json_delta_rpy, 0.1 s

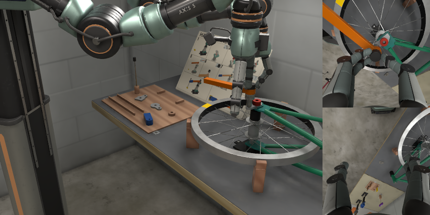R 619 -137 1159, 0 0 -100, 0 100 0, 126, tips 0 -75 146, 12 74 147, -12 74 147. L 624 193 1057, 0 0 -100, 98 21 0, 18, tips 0 18 146, 12 -18 147, -12 -17 147. Base. Camera 681 -831 1461, -30 85 -44, 95 32 -2

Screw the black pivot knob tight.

{"left": {"grip": 0.03, "thumb": {"thumb_x": 0.0, "thumb_y": 1.4, "thumb_z": 0.2}, "index": {"index_x": 0.0, "index_y": -1.1, "index_z": 0.0}, "middle": {"middle_x": 0.0, "middle_y": -1.0, "middle_z": -0.2}}}
